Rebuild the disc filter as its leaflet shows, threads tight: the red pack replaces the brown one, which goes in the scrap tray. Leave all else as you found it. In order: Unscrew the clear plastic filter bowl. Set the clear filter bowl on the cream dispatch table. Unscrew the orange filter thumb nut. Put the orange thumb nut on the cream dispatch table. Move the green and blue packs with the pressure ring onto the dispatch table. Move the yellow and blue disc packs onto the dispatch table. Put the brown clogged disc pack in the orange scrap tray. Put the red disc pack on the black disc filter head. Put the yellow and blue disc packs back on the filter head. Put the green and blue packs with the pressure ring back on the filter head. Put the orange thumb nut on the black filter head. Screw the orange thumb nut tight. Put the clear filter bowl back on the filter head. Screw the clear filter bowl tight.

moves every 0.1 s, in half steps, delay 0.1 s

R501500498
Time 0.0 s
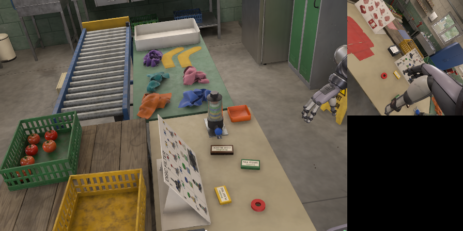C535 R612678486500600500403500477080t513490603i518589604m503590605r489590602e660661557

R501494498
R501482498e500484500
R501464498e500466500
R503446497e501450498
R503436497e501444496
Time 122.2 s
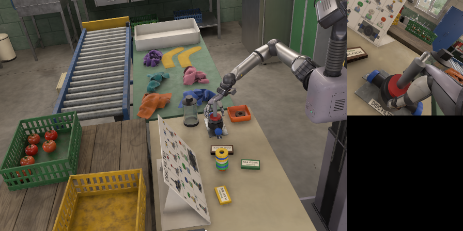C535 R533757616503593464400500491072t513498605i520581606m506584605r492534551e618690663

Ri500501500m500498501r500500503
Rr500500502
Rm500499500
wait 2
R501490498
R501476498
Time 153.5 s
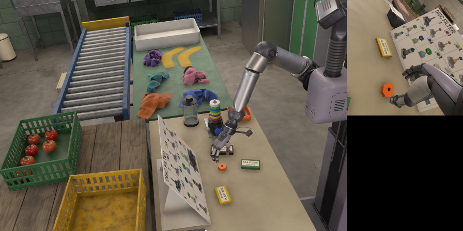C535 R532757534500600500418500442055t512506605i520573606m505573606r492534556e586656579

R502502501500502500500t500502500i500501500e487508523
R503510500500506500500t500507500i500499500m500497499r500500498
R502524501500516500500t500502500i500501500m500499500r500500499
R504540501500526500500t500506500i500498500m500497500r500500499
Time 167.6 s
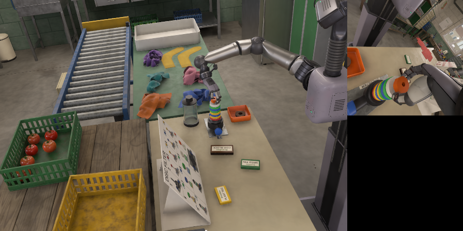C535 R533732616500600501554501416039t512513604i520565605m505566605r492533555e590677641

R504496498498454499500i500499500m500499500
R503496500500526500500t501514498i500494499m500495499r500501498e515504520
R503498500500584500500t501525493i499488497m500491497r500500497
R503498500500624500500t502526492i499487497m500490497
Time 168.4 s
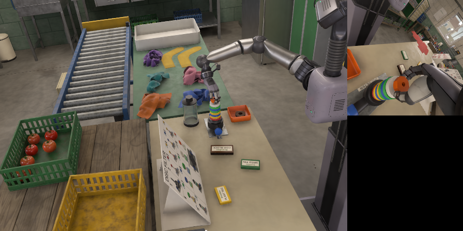C535 R533732616500600502532502405031t511518604i521562605m505562604r492534552e597676648

R504498495496648502500t503509498i499494499m499496499r500500498
R504498495496640502500t503506499i499495499m500497499r500500498
R502498494496630505500t503505500m500497500r500501498
R502498494497620503500t503507499i499493499m500495499e542446498
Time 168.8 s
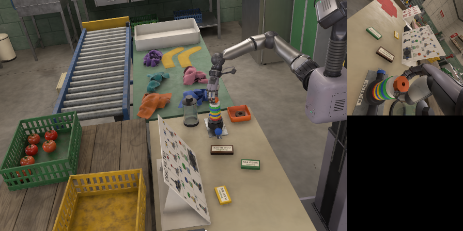C535 R533732616501600502444502417033t512518604i520563605m505563605r492534549e613677658

R502498494499614504500t503510498i499492499m500494499
R504498495499610504500t503511498m500495499r500501499
R503498497500608503500i500494499m500496499
R504498498500608503500t504510498
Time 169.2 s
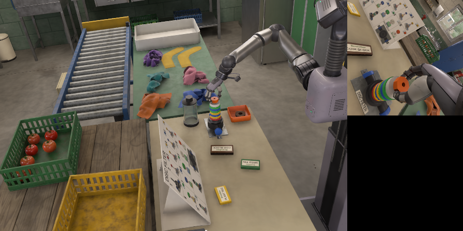C535 R533732616501600501405501468033t511517604i520562605m505562605r492535548e617665656

R504498498500612503500r500501500
R503498497500624503500t504509499i499494499
R501498498502634501500
R501496498503644503500t503509499i498492499m500494499e419468396
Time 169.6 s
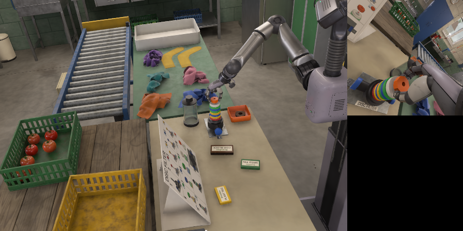C535 R533732616501600499404501529033t512518604i521563605m505563605r492536547e612651643

R501498496503648503500
R501498496504648501500
R501498496503648500500t502509498i500494499m500497499e419520412
R501498496503648500500t502508498i500496499m500498499
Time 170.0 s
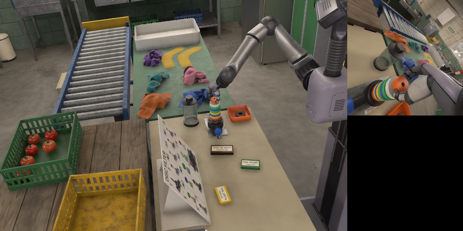C535 R533732616500600499455501589033t513516605i519562605m505561605r492536547e599647626

R502498494502648501500t502507499m500499500e430548441
R502498494502648501500r500499501
R503498497500648500500t503511498i499495499m500497499
R503498497501648498500i499494499e448554450
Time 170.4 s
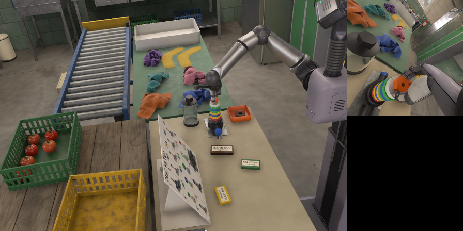C535 R533732616500600500535500594033t513516604i520562605m505562605r492536547e588653616

R503498497501640498500t502508499i499496500r500500499e457546445
R501496496500604500500t500503500i500499500m500499500e469532452
R500496497500562503500t500499500i500501500m500502501r500501500
Rt500498500i500503500m500503501
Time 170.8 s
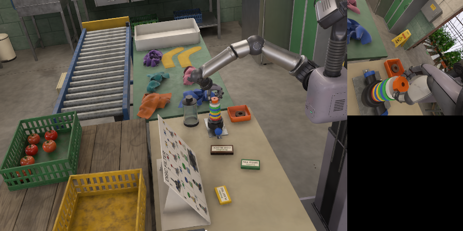C535 R533732616501600500590499543034t513516604i520562605m505561605r492536547e581661608

Rt500497500i500504500m500504500r500500501
R501498498500504500500t500496500i500504500m500504500
Rr500499502
Rm500502500r500499504
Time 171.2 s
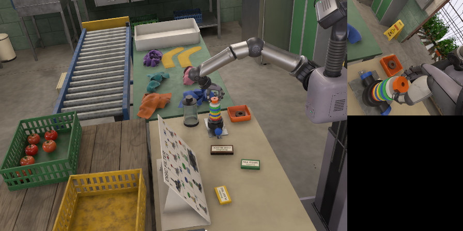C535 R533732615500600500595500532041t512513605i520566605m506566605r492536548e580662606

R503498497i500501500r500499505
R503498497500492500500r500499504e502494488
R503498497500452500500r500499503e511474468
R503496497502408501500
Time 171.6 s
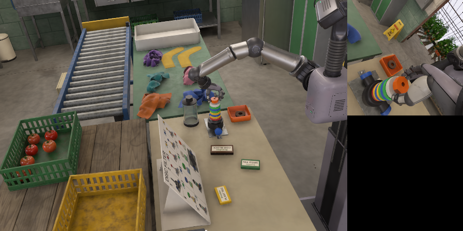C535 R533732616500600500595500532044t512511605i520568605m506568605r492535553e580662606

R503496497502374501500
R504496498501358498500r500500501e553424479
R503496500501354498500
R501496498501352498500e566428510
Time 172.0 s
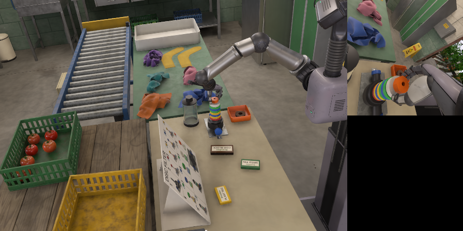C535 R533732615499600500561500579044t512511605i520568605m506568605r492534555e585653600

R503498497501350498500
R504498495500350500500e574440539
R504498495500350500500
R504498495500350500500e570462569
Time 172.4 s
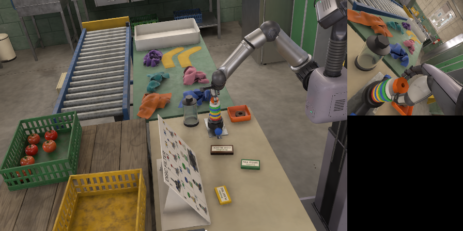C535 R533732616500600501483499599045t512511605i520568605m506568605r492534555e596642603

R503500493500350500500
R503500493500352497500e559494599
R503500493500370500500e549506596
R504500495500390500500e538518590
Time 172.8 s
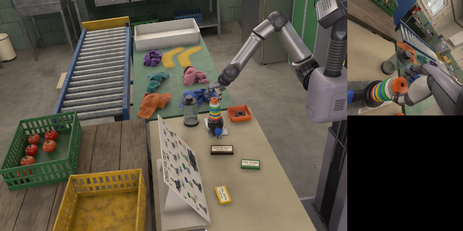C535 R533732616500600500416500554045t512511605i520568605m506568605r492534555e607637615

R503500497502406501500
R500498497502412501500
R500498497500412503500
R498498499499410502500
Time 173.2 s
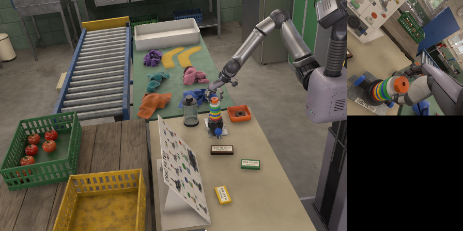C535 R533732615501600501400501499045t512511605i520568605m506568605r492534555e612641631

R501500498500406500500
R501500498500396500500
R503498497500386500500
R502498501500372500500
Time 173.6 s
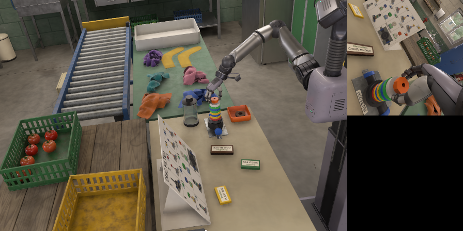C535 R533732615501600501413501451045t512511605i520568605m506568605r492534555e617664655

R503498503499362502500
R501496498496354502500
R499496494496350502500
R499496492494348501500
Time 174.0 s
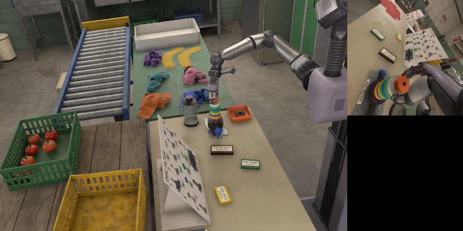C535 R533732616502600502458503409045t512511605i520568605m506568605r492534555e608675656

R501498493496346499500t500502500i500498500m500498500
R501498493496348499500t500505500i500495500m500495500
R502496494498350499500
R502496494498384499500t500505500i500495500m500495500
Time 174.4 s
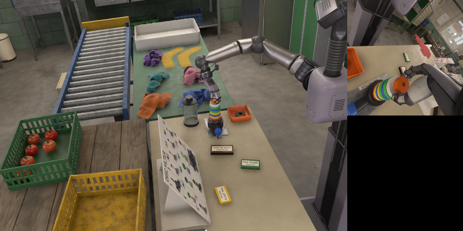C535 R533732616500600501549501413041t512512605i520566605m506566605r492534555e591676642

R503496497498434499500t500504500i500498500m500498500
R504498498500504500500t501513497i499495499m500495498r500500498
R504498501500570500500t501515497i499494499m500495498e535500549
R504498501500614500500i499492498m500493498r500500497
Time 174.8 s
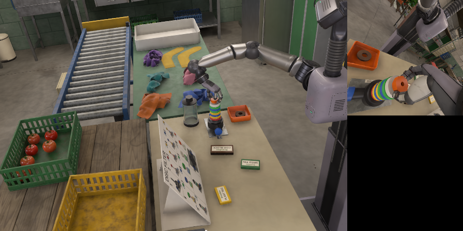C535 R533732615500600500582500443033t513516605i520562605m506562605r492534555e584677633

R506496499500638500500
R504498498500648500500i500493499r500500498
R504498498499650502500t504511498i500495499m499495499r500500498
R504498498497652500500t505509499m499496500r500500498
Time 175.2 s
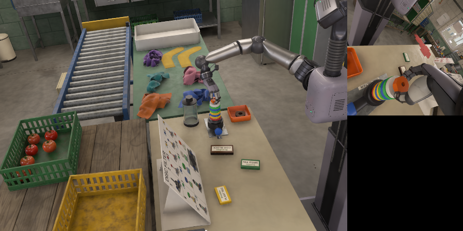C535 R533732616500600502529502404031t510517604i520561605m506561605r492534552e595675646

R505498497496652502500t505507499i499496500m500497500r500500498e609502565
R504498495496646502500t504506499r500500498
R503498493495640503500t503504499i499496499r500501498
R503498490496628505500t503503499i499496499m500497499e543406475
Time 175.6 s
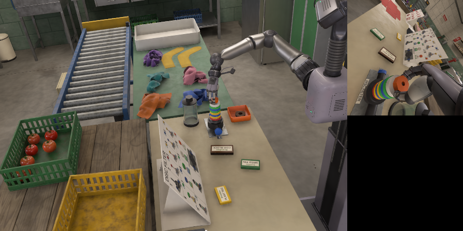C535 R533732616501600503458503409032t512518604i520563605m505562605r492534550e612674657

R505498491496612505500t503503500r500501500e517366434
R505496494496598505500t503506500r500500501e494342390
R505496497497588503500t504511498i500496499m500496499r500501501e475338343
R505496497497584503500t504513498i500495500r500501499
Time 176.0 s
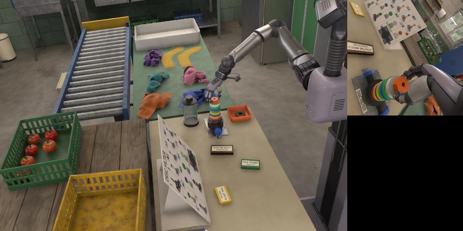C535 R533733616501600502407501462033t511515604i519561605m505561605r492535549e616657650

R505496497499580502500t504511498
R504496495499578502500t504509498
R501496496499580502500t504507499i499496499m500497499
R501496496499598502500t504505499
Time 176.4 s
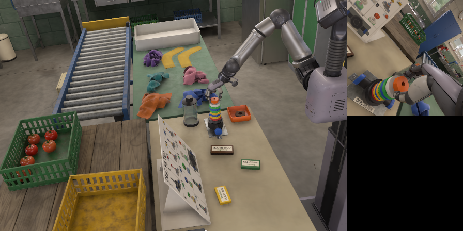C535 R533733616501600501400501506032t512517604i520562606m505561605r492536548e609636615

R501496496499620504500t504504500i499497500m500498500r500500501
R501496496500638503500i500497500e471528374
R501496496500646503500t502507499i500496499m500497499
R501498496500648503500t502506499i500497499m500498499
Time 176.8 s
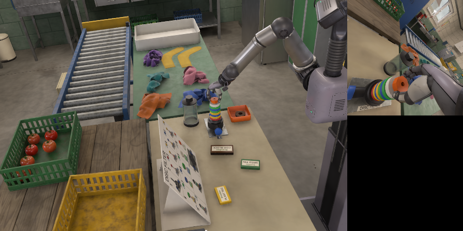C535 R533732616501600501421500561033t513516605i520562606m505561605r492536548e604637588

R501498496500650503500t502505499i500498499r500499501e446552459
R501498493500650503500
R501498493500650503500t503508499
R501498496500650500500t503510499i499497500m500497500
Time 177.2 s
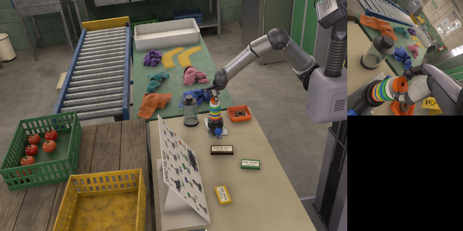C535 R533733616500600500481500598033t512515604i520561605m505561605r492535549e596644580

R501498496500650500500t503511498i499496499r500501499e427578536
R500498497500652500500t503509498i499495499m500496499r500501498
R501498498500646500500t502506499i500496499m500497499
R500496500500612500500t501502500i500498500m500499500r500499500
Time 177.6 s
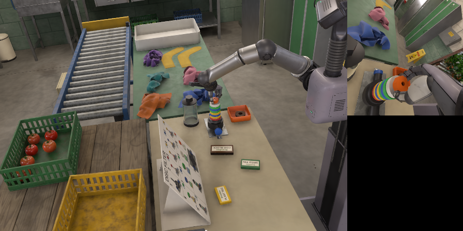C535 R533733615500600500567500574032t513518604i520562605m505562605r492536549e584656583

R500496500500570500500t500499500i500501500m500501500r500499502
Rt500498500i500502500m500502500
R503496500t500497500i500503500m500503500r500500501
Rt500496500i500504500m500504500
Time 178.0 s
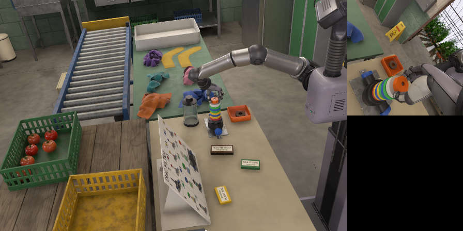C535 R533733615500600500594500534035t512516604i520564605m505563605r492535549e579663589

Rt500495500m500504500r500499502
Rr500499504
Rr500499504
R501498498500496500500r500500503
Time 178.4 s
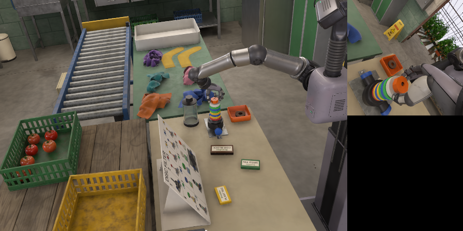C535 R533732615500600500595500532044t512511604i520567605m505568606r492534552e579663590

R503498497500460500500r500500502
R503498497502416501500
R503498497502380501500
R504496498503362500500e560430445
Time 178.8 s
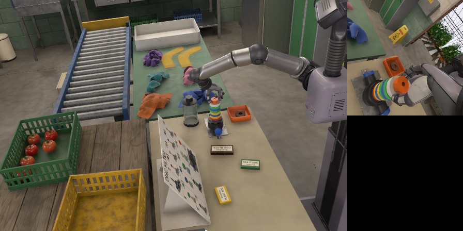C535 R533733615500600500588500548045t512510604i520568605m505568606r492534555e580661587

R504496498501356498500e568422467
R503496500501354498500
R501498498501354498500e572426497
R501498496501354498500
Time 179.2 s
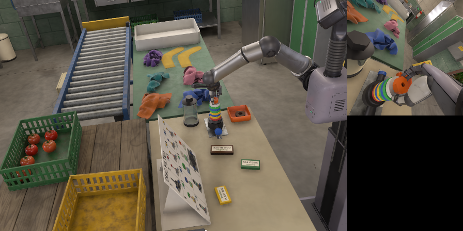C535 R533732616500600500529500596045t512510604i520568605m505568606r492534555e590649580

R502498494500354500500
R502498494500354500500
R502500494500354500500
R502500494500356500500
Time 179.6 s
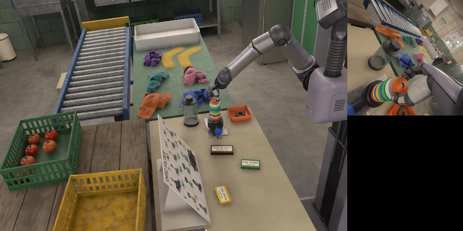C535 R533732616500600501460500591045t512510604i520568605m505568606r492534555e601639583

R502500494500372500500
R504500495499392502500
R504500495497408500500
R503500497498416499500e547534731
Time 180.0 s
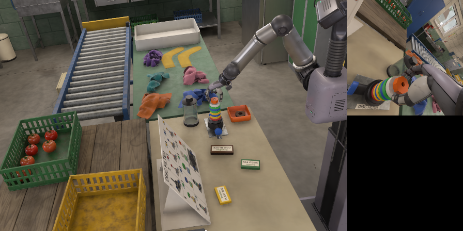C535 R533732616500600501405500531045t512510604i520568605m505568606r492534555e605635597

R498498499499418502500
R500498500500418503500e556612733
R500498497499418502500e548638695
R499498494500408500500
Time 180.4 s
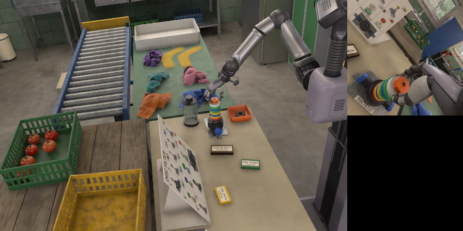C535 R533733616500600500401501486045t512510604i520568605m505568606r492534555e613643635

R501498496500394500500
R503500500500378500500
R503498505497366500500
R503498503497360500500
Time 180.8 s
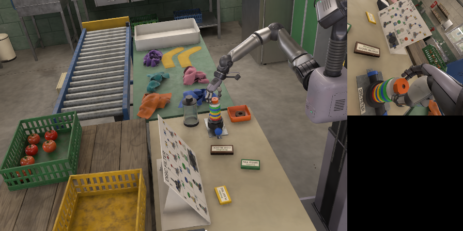C535 R533733615501600502423502436045t512510604i520568605m505568606r492534555e615668656

R501494498496354502500
R499494494496352502500
R501496493496352502500
R501498493494366501500
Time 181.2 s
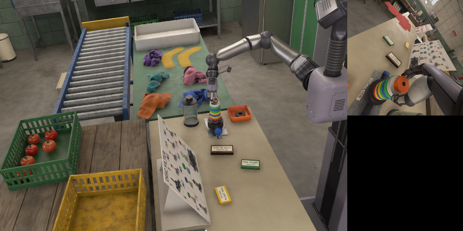C535 R533732616501600502490502401045t512510604i520568605m505568606r492534555e603675652

R502498494496394499500
R502498494498428499500t501508500i500492500m500492500
R503498497500458500500t501512500i500488500m500488500
R504498498500478500500t500506500i500495500m500494500
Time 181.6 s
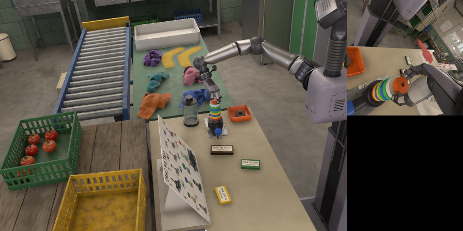C535 R533732615500600500551500414042t512512604i520566605m505566606r492534555e590676641

R503498500500490500500t500508499i499498500m500498499
Rt501521495i499493498m500493496r500500498
Rt503532489i498486496m500486494
Ri498485495r500500497
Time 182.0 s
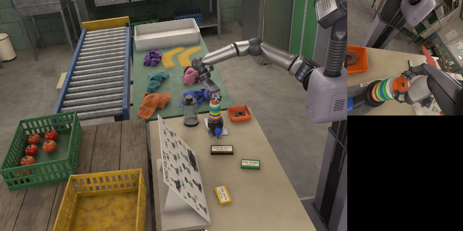C535 R533733615500600500559500420032t513516605i520561605m505562605r492534555e588676639

Rt503533488i498482495m500483494
Rr500500498
R504496498500518500500r500500498
R504498498502558501500t503533487r500500498
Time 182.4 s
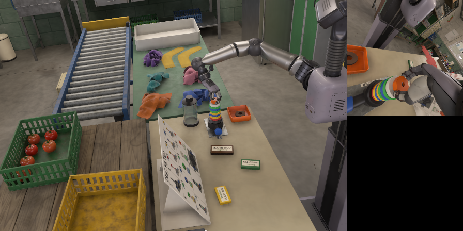C535 R533733615500600500559500419031t513517605i520560605m505561605r492534551e588676639

R504498498502598501500
R504498498500622500500i498484495m499484494r500500498e591496578
R504498498499632502500t505532488
R503498497497636500500t506530489i498485496m499485495r500501498
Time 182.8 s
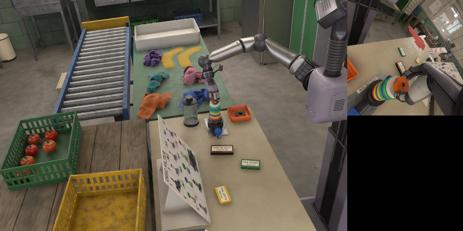C535 R533733616500600502513502401030t510518604i520560605m505561605r492534549e597675647

R503498497499638502500t507529490
R503498497497638503500t507528490i498486496m500486495
R502498494497632503500t506527491r499501499
R502498494497624503500e540410476
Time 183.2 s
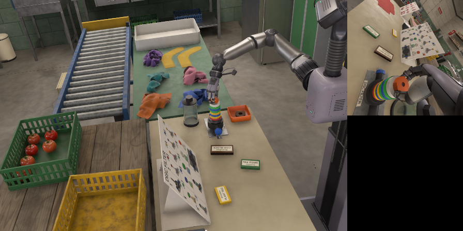C535 R533733616501600502440502420030t511518604i520561605m504561605r492535547e612673657

R504498495497616503500
R503498497497602503500
R504496498497590503500e472342341
R504496498499580502500t507529491r500501500
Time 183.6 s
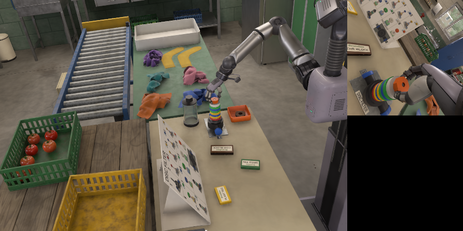C535 R533733616500600501405501470030t510518604i520560605m504561605r491536547e616655649

R504498498500578500500
R503496497502582501500
R503496497502588501500
R501496496503598503500
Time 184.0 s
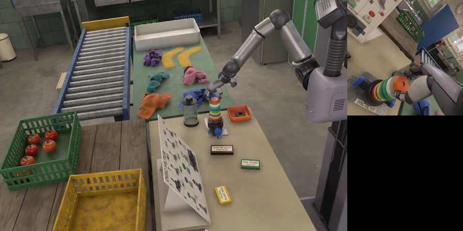C535 R533733616501600500401501514030t511518604i520561605m504561605r491536547e608636615

R501496496502612501500t507528490i498484496e475516356
R501496496502624501500
R501496496502632501500e471532425
R501496496502636501500
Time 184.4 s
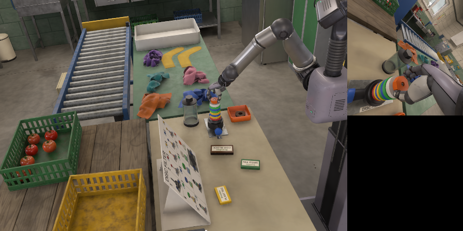C535 R533733616500600499427501569030t514518605i520561605m504560605r491537547e603636588

R499496494502636501500
R499498494503630500500e446552474
R499498494503610500500t504531489i498484496
R499496494501592498500
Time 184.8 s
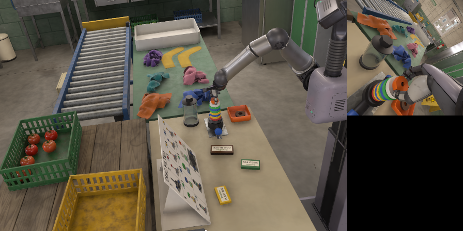C535 R533733616500600500492500600030t514517605i520561605m504560605r491537547e597643580

R499496494500580500500
R498496496500576500500
R500496497500574500500t504529490m501488496
R500498497500572500500
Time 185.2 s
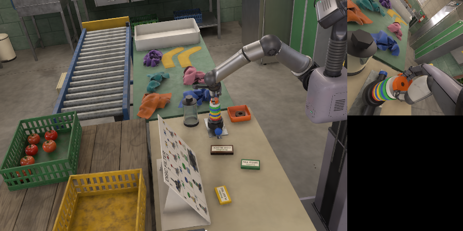C535 R533733616500600500537500593030t513518604i521561605m504560605r491537547e590650580

R500498497500572500500
R500498497500572500500t505527491i497485496
R500496497501572498500i497486496
R500496497501572498500
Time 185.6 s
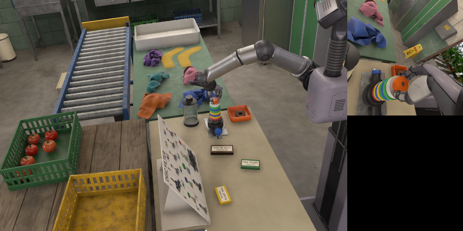C535 R533733615499600500571500571030t512517604i520561605m505560605r491537547e584656583

R500498497500572500500
R503498497500572500500
R503496497500574500500
R503496497500568500500t514525492
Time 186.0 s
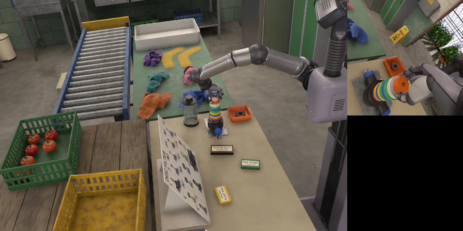C535 R533733616500600501592500538029t505519604i521560605m506561605r491537547e580662588

R503496497500554500500
R503496497499540502500t519524493m498487496
R503498497500488500500t522524493
hold
